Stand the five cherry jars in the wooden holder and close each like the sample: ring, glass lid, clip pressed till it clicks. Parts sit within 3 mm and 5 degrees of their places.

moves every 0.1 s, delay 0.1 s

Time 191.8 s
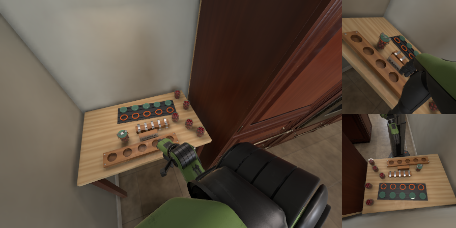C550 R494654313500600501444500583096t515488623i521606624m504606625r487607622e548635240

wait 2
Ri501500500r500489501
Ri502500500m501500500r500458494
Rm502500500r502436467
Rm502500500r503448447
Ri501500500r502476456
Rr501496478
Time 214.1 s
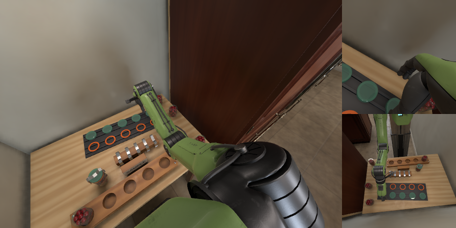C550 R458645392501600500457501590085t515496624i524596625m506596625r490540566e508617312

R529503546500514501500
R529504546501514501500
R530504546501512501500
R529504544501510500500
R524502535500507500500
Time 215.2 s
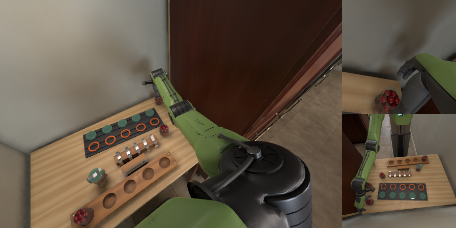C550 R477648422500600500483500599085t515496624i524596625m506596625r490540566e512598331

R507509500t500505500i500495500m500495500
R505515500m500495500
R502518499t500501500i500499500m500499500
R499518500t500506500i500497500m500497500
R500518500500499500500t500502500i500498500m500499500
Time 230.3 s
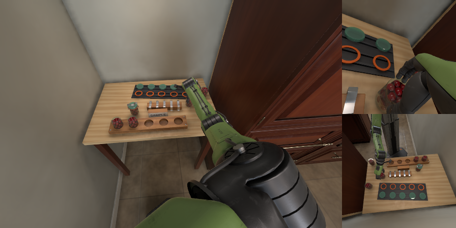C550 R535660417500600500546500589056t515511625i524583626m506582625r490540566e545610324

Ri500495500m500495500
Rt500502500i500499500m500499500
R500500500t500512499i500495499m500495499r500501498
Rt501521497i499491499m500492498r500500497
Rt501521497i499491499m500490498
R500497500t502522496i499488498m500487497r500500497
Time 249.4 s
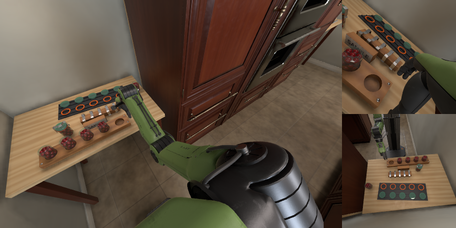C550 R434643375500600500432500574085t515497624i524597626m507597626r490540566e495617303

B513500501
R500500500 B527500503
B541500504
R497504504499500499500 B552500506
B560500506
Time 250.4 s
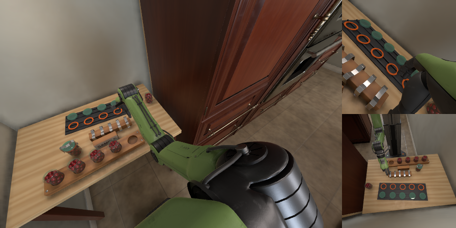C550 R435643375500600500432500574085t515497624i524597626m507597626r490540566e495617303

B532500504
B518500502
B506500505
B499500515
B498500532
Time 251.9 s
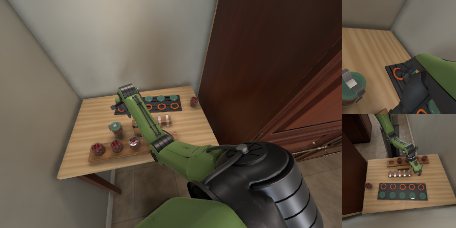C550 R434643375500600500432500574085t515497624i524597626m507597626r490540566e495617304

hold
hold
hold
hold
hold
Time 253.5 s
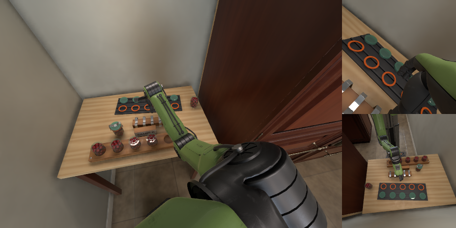C550 R474645390499600500476500597085t515497624i524597626m507597626r490540566e522622310

R552502520500520500500
R551502519500520500500
R551502519500520499500
R551502519500519499500
R551502519500520499500
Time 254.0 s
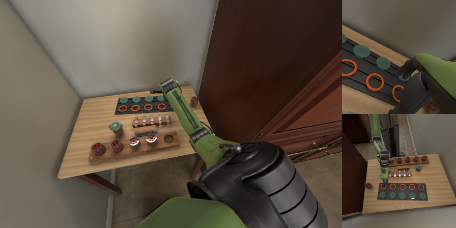C550 R501646400500600500511501599085t515497624i524597626m507597626r490540566e537619316

R551502519500520500500
R551501519500520500500
R552501519500519500500
R553502520500519499500
R553502519500518500500
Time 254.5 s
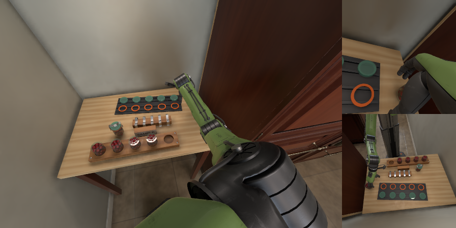C550 R527647410500600499545501589085t515497624i524597626m507597626r490540566e547612322

R543501516501514500500
R531500510501510500500
R516500504
hold
R501500499
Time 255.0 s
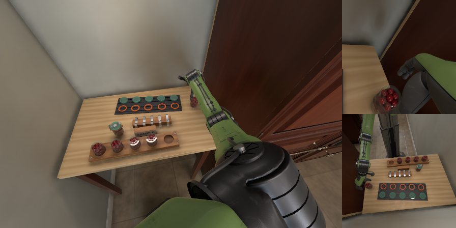C550 R543648416499600500561500579085t515497624i524597626m507597626r490540566e550607325

hold
R500501500t500504500i500496500m499496500
R500509499500499500500t500505500
R500517499500498500500t500505500i500496500m500496500
R500522499500497500500t500502500i500499500m500499500
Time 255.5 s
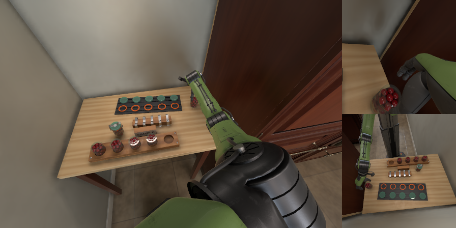C550 R544652416500600500560500580076t515501624i524593626m506593626r490540566e550608324

R500521499500497500500t500509500i499496500m500496499r500500499
R500517499500497500500t500503500i500499500m500499500r500500501
R500511500500498500500t500510500i500495500m500495499r500500498
R500506500t500504500i500494500m500493500r500500501
R500503500500499500500t500510500i500489500m500488500
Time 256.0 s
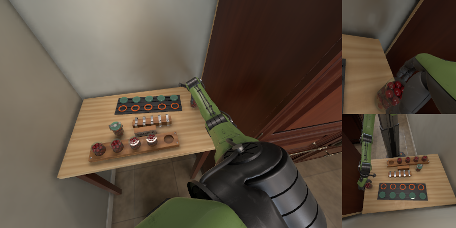C550 R544659416500600500557500582062t515510625i524587626m506588625r490540565e549609323

Rt500503500i500489500m500489501
Rt500498500i500495500m500495500
R500500500t499500500i500500499m500499500
Rt500510499i500497500m500497499r500500498
Rt501519498i499492499m500493498r500500497
Rt502522497i499490499m500490498
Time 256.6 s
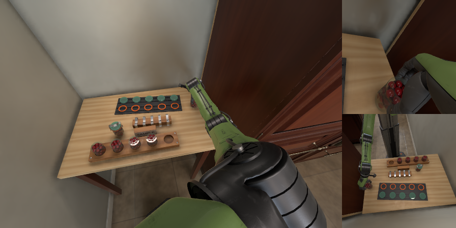C550 R544660416500600500556500583051t515513624i524579625m506579625r490540565e549610323

Rr500500497
Rt501522496i499487498m500487497r500500497
Rm500488497
Rr500500497
hold
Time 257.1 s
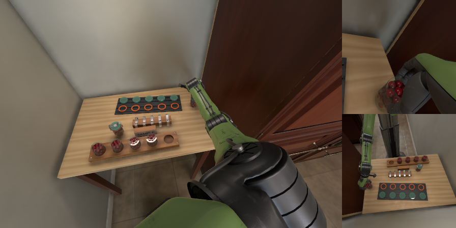C550 R544660416500600500556500583049t515514624i524578625m506578625r490540560e549610323

Ri499489498r500501497
hold
R500497500
R499486499500502500500r500501498
R498472498500505500500
R493460491500506500500
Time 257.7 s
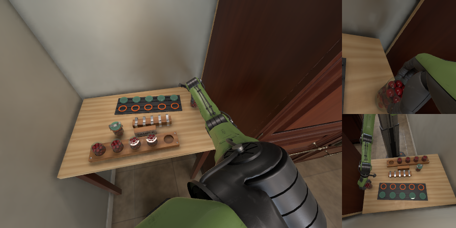C550 R543656415500600500558500581049t515514624i524578625m506578625r490542557e550609323

R487455481500506500500
R480464468
R475478459500500500500
R471491454499495500500
R469498453499491500500
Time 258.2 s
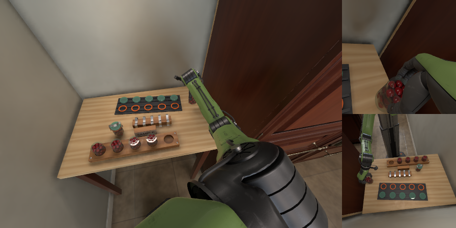C550 R535640402500600501562499578049t515514624i524578625m506578625r490542556e554614318

R468501452499488500500
R468502452499485500500
R469502454499483500500
R470502456500481501500
R471502458500480501500
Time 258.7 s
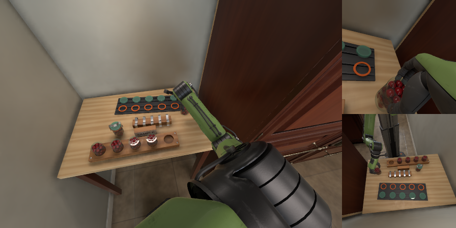C550 R520640378500600500542500591049t515514624i524578625m506578625r490542556e556623304

R473502460499480500500
R474501462499481500500
R475501464499481500500
R476502465500481500500
R477504465500481501500
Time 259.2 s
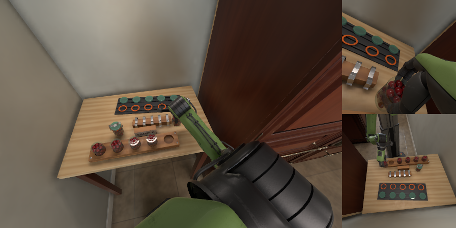C550 R507641359500600500508500600049t515514624i524578625m506578625r490542556e554631291

R477507466499481501500
R479512469499482500500
R484516478500486500500
R490518486500491500500
R496512493500495500500
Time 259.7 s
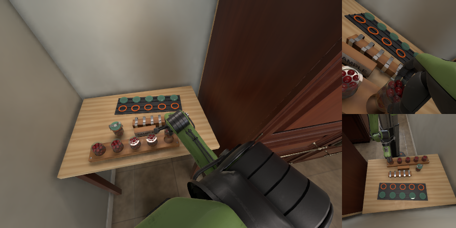C550 R498647345500600500478500598049t515514624i524578625m506578625r490542556e551636276

hold
hold
R499499500
hold
R500501499
R501504498
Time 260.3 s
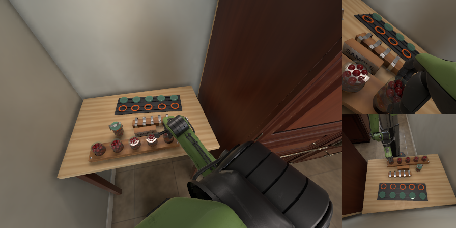C550 R497650344500600500476500597049t515514624i524578625m506578625r490542556e551636275

R501506498
R500506499500499500500
R500507499
R500509500500499500500t502522496r499501500
R500510500500499500500
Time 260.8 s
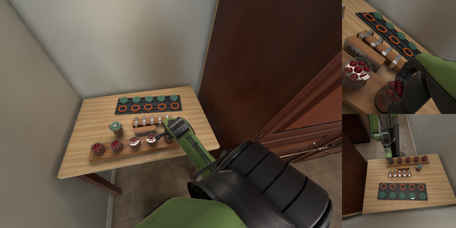C550 R498653343500600500475500597049t515514624i524578625m506578625r490542556e552636272

R500509500
R500507499500499500500
R499506499
hold
hold
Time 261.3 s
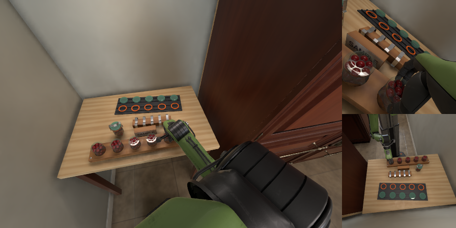C550 R498658343500600500473500596049t515514624i524578625m506578625r489543556e553636270

hold
R500500500t501517497i499492499m500492498
Rt500506500i500497500m500497500
Rt500499500i500501500m500501500
Rt500498500i500502500m500502500
Rt500498500i500504500m500504500
Rt500497500i500504500m500504500
Rt500495500i500505500m500506500r500498504
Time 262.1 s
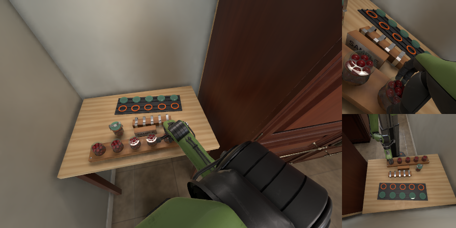C550 R498658343500600500473500596056t515510624i524582625m506581625r489543556e553636271

Rt500497500r500499505
Rt500499500r501499505
Rr501499506
R500498500
R500488500500501500500r500499504
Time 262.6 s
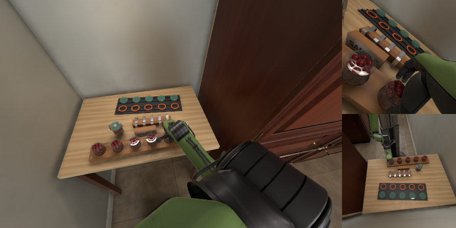C550 R498658343500600500473500596063t515508624i524585625m506586625r490541564e553636271

R500475502500503500500
R501467511500507500500
R503468523500511500500
R505480537500514500500
R507495547500514500500
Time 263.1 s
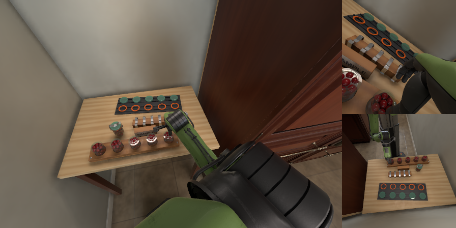C550 R499644352500600500487500599063t515508624i524585625m506586625r490540566e549634285

R508505551500513500500
R509508552500512500500
R509508551500511500500
R509508551501509500500
R509509551501508500500
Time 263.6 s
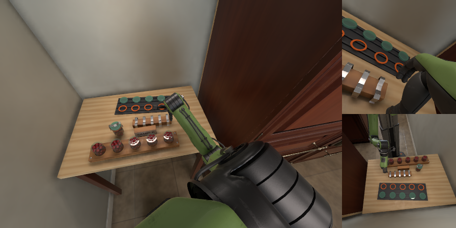C550 R503648378500600499508501600063t515508624i524585625m506586625r490540566e545628301

R509509552501507500500
R509510551501505500500
R509511550501503500500
R509516549
R508520544
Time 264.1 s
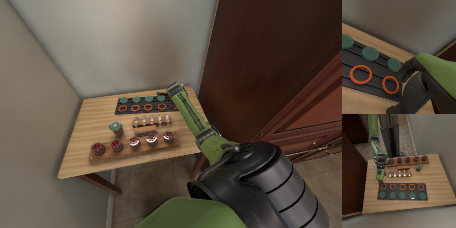C550 R507654404500600499517501599063t515508624i524585625m506586625r490540566e538619316

R506523531500499500500
R504521516501498500500
R502513505
hold
hold
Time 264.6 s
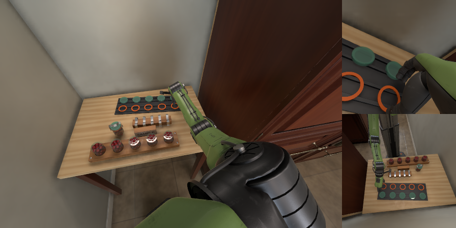C550 R508662413500600500515500599063t515508624i524585625m506586625r490540566e534615320

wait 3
R500500500
hold
hold
R500507500500499500500
R500514499
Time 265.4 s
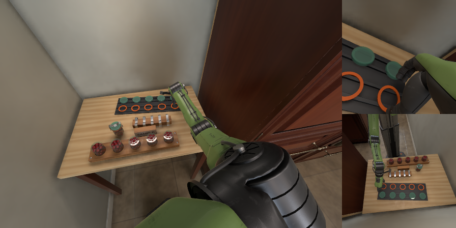C550 R509662413500600500515500599063t515508624i524585625m506586625r490540566e534615320

R500518499500498500500
R500516499500498500500
R499512499500498500500
R499509500
R500505500
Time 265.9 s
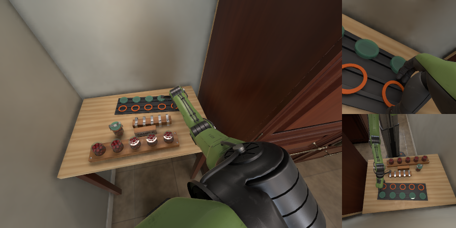C550 R509670413500600500512500599063t515508624i524585625m506586625r490540566e533616319

R500502500
hold
Rt500504500i500495500m500496500
Rt500505500m500495500
hold
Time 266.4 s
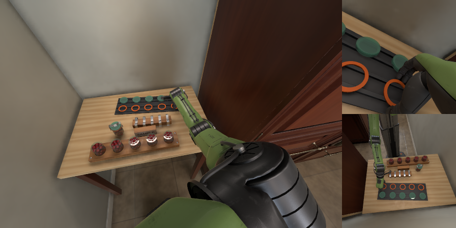C550 R509671413500600500512500599057t515510625i524582625m506583625r490540566e533616319

Rt500501500i500499500m500499500
R500500500t500501500r500500499
Ri500499500
hold
Rt500501500r500500499
Rm500499500
hold
hold
Rt500502500
Ri500499500
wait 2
R499486498500501500500i500499500
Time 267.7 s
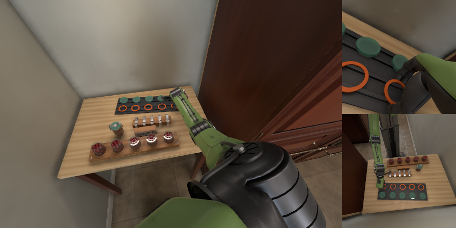C550 R509671413500600500512500599053t515513625i524580625m506581625r490540564e533616320

R499472494500503500500m500499500
R497460483500504500500
R495459470
R493466457i500499500
R492477449499498500500
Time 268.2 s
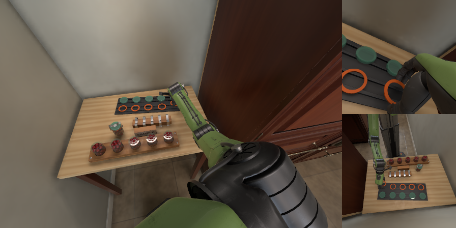C550 R507655404500600501516499599052t515513625i524580625m506580625r490540564e539620314

R491485444499496500500
R490489443499494500500t500501500
R489490443499492500500
R489490443499490500500
R489490442499488500500
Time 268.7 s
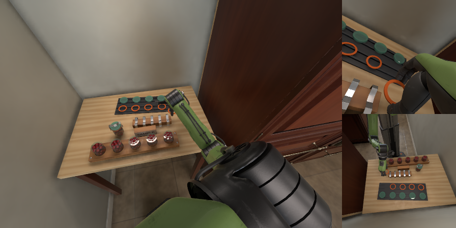C550 R503647376500600501507499600052t515513625i524579625m506580625r490540564e547629298

R489491442499487500500
R489495442499485500500
R489501445499484500500
R492510460499486500500
R494516476499491500500
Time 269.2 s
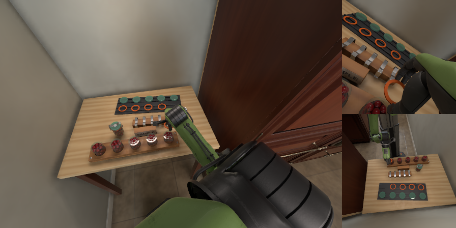C550 R498644347500600500482500598052t515513625i524579625m506580625r490540564e550635279

R497513490499495500500
R498506497i500501500
Ri500499500
hold
hold
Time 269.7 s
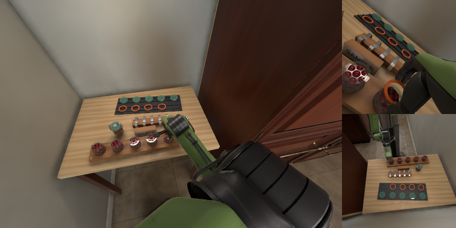C550 R497649343500600500476500597052t515513625i524580625m506580625r490540564e550636275

hold
R500503499i500501500
R500505498i500499500
R501506498500499500500i500501500
R500505499i499499500
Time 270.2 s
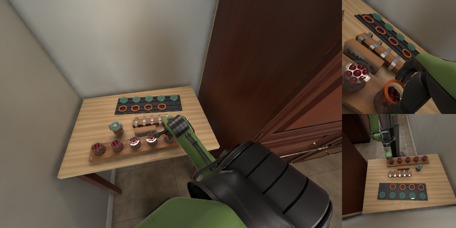C550 R497650343500600500475500597052t515513625i524579625m506580625r490540564e551636274

R500504500
R500503500
hold
Rt500499500i500502500m500502500r500500501
Rt500498500i500503500m500503500r500500502
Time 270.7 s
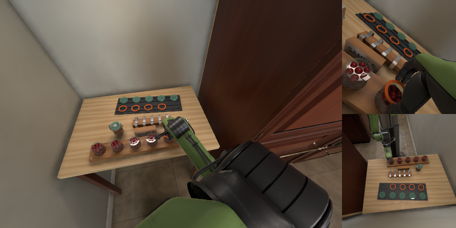C550 R497651343500600500475500597051t515513625i523579625m506580625r490540564e551636273

Ri500503500
hold
hold
R500501500
R500502500
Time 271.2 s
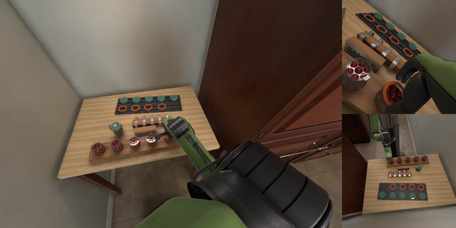C550 R497651343500600500475500597056t515511625i523582625m506583625r490540566e551636273

R500504500
R500504500500499500500
R499504500
R499503500
hold
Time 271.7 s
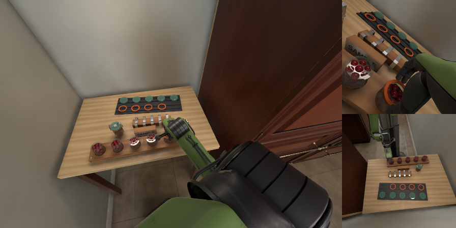C550 R497653343500600500474500597056t515511625i523582625m506583625r490540566e551636272

hold
hold
Rt500496500i500504500m500503500
hold
hold
Rt500499500
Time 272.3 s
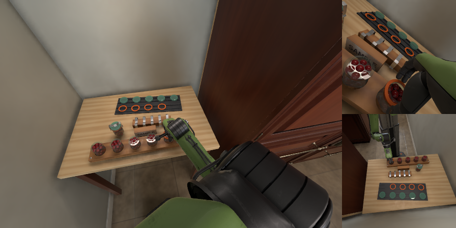C550 R497654343500600500474500597063t515507625i523586625m506586625r490540566e551636272

R500493501500501500500
R500480503500503500500
R497471513500505500500
R494470529500507500500
R492481543500508500500
R491497551500507500500
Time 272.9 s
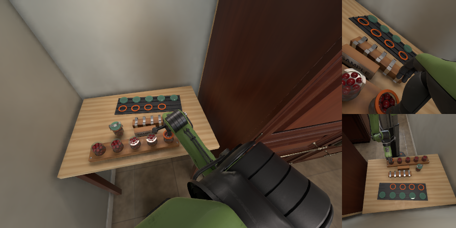C550 R496643351500600500482500598064t515507625i523586625m506586625r490540566e544634287

R491510553500505500500
R491515553500504500500
R491516553501503500500
R491516554501502500500
R491516554
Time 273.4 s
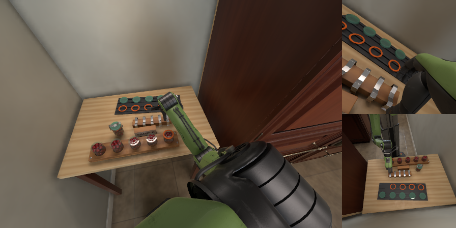C550 R491648378500600499490501600064t515507625i523586625m506586625r490540566e535628303

R491516554
R491518553
R491519552
R493520544501499500500
R495519530501498500500
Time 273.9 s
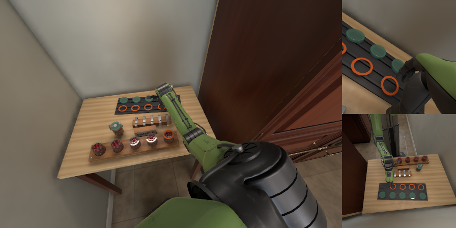C550 R486657405500600499491501600064t515507625i523586625m506586625r490540566e523616318

R498515516
R500508505
hold
hold
R500500500
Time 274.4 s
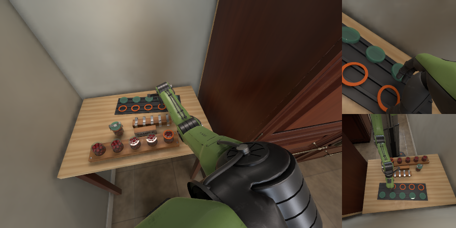C550 R485662411500600499489501599064t515507625i523586625m506586625r490540566e520613321

R500504500
R499510499501499500500
R499515498
R500517498500499500500
R500515500500499500500
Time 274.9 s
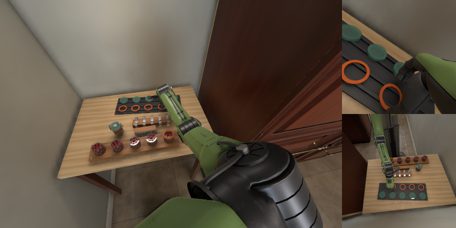C550 R485666411500600500488500599064t515507625i523586625m506586625r490540566e520614320

R499511500
R500507500
hold
R500502500
hold
